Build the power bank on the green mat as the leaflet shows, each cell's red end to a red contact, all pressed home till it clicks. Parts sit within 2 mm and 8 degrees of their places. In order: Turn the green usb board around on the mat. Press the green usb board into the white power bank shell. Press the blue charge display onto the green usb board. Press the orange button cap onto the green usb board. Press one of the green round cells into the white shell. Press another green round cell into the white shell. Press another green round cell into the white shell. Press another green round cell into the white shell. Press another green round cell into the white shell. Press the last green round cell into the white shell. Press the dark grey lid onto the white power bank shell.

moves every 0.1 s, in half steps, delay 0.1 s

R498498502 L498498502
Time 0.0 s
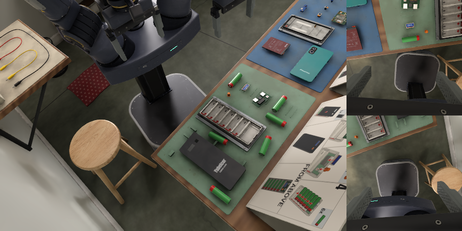C557 R457610376500600500417500444110e384540401 L521628404500600500417500444110e509542476

B505503504
B516510515
B528517526
R508502498 B535522533
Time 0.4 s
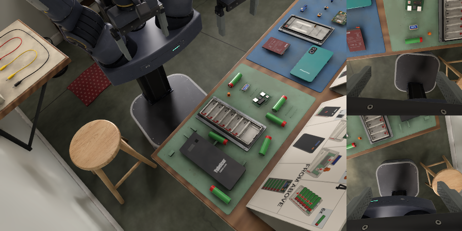C557 R463609375501600500419501442110e388540399 L526627405500600500419500442110e512542476

B533521531
B525516524
hold
hold
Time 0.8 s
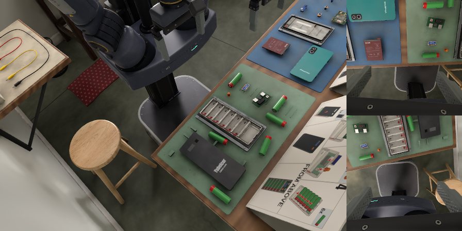C557 R486610372499600500423500436110e408540389 L546628406499600500423500436110e525542477

hold
L500500498
hold
hold
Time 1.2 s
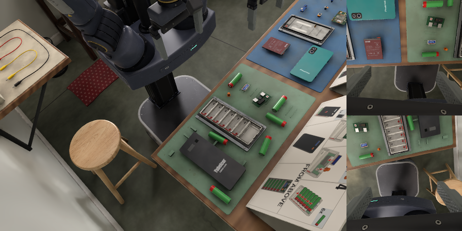C557 R485610372500600500423500436110e409540389 L545628407500600500423500436110e525542478

R497498503
hold
hold
hold
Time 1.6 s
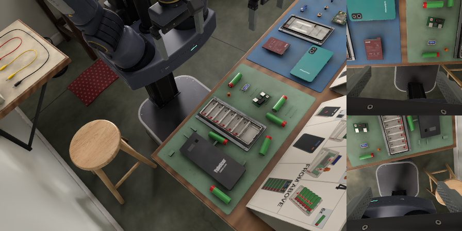C557 R485610372500600500423500436110e409540389 L545628407500600500423500436110e525542477

R506498501500506500460 L501498504
R518500500500518500460 L506498507
R543508499500536500460 L513500513
R563520498500554500500 L521500520
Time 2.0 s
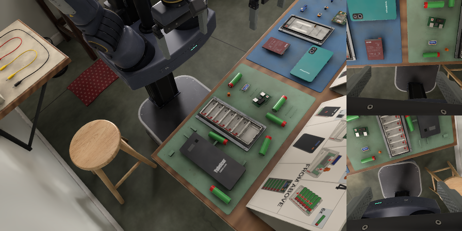C557 R488610372500600500418500443110e411540388 L546628407500600500423500436110e525542478

R577544497498566500460 L526498523
R581568496498570500460 L526498525
R583584496500572498460 L524500525
R581590494500572498460 L524500523
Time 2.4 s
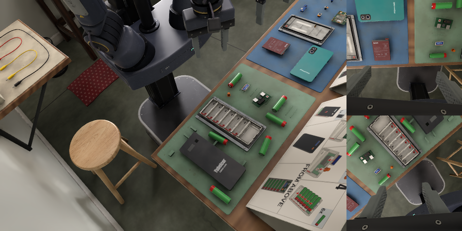C557 R504621371499600500401499488053e428542385 L551628412500600500423500436110e525542480

R581592494500572498500 L524498523
R583594496500572498500 L526498523
R581590496500570498500 L526498523
R583592494498572498500 L524498523
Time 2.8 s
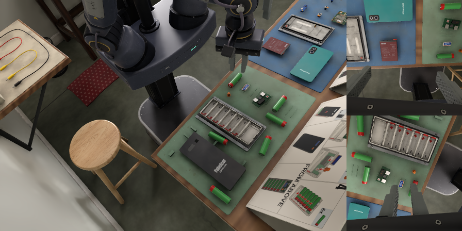C557 R522641370499600500408499540020e449549383 L557628417500600500423500436110e525542483

R579592495498570498500 L524498523
R569590497500562498500 L524498523
R549588497500542498500 L524498523
R526580498500524498500 L521498520
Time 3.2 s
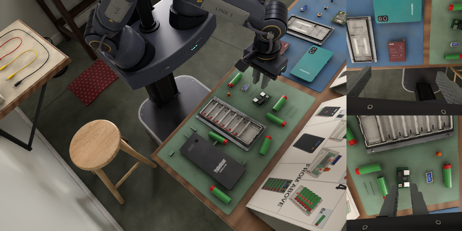C557 R538661369499600500437499578020e470562385 L563628422500600500423500436110e525542485

R510558498500510498500 L514498515
R502532498 L506498509
R498512500 L501498504
R496502501500500498500
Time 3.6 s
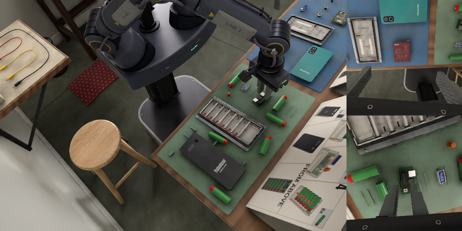C557 R541672369499600500443499582020e478569385 L566628424500600500423500436110e525542486

hold
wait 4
R496496501 L494498499
hold
R496498501 L496496501
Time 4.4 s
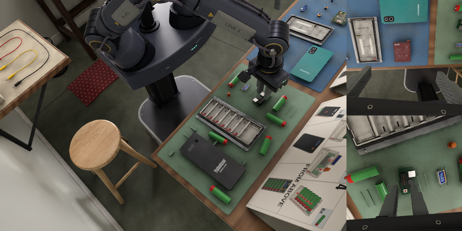C557 R541672369500600500443500582020e477569385 L566628424500600500423500436110e525542486

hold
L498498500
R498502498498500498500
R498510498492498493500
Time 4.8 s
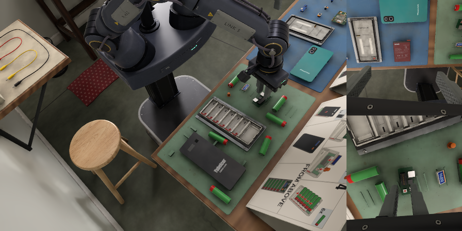C557 R540672369500600500443500582020e477569385 L565627424500600500423500436110e525542486

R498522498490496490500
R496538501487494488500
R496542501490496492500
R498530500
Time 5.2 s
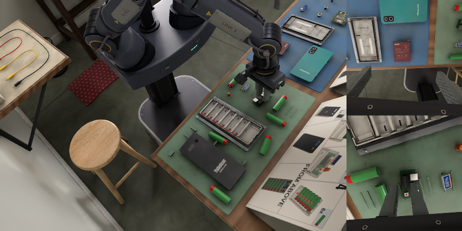C557 R540677368506600493441509580020e478568387 L565627424500600500423500436110e525542486

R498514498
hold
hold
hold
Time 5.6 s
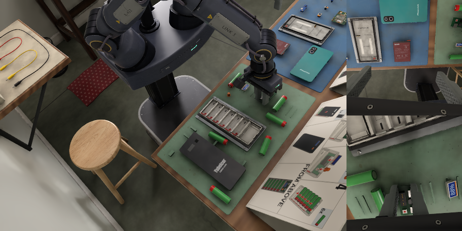C557 R540681368507599491441511580020e479570388 L565627424500600500423500436110e525542486

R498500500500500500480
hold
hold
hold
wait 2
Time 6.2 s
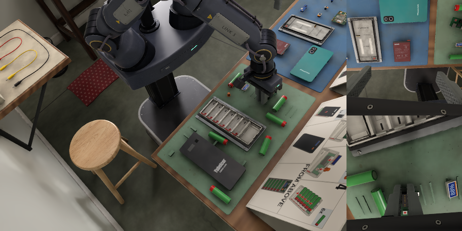C557 R540681368507599491441511580009e479570388 L565627424500600500423500436110e525542486

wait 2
R498488500
R498476500500498500500
R498458500500496500500
R495450497500488500500e475478491
R492462490498464502500e476486475
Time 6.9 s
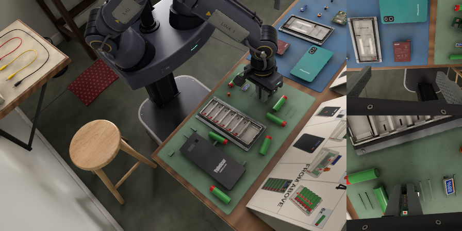C557 R540677368507599491440511579009e478567388 L566627424500600500423500436110e525542486

R487484480497440507500
R486496474496418509500
R484498473496406509500
R483498471498402509500
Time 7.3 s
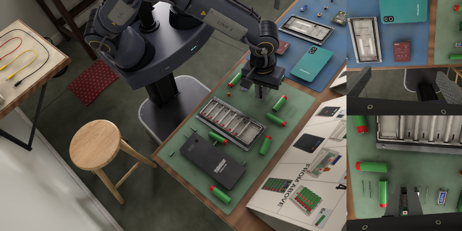C557 R538672365506600492413509548009e473566382 L566627424500600500423500436110e525542486

R483498471498398509500
R481498471498400509500
R482498473497400507500
R484498473499400506500e475520450
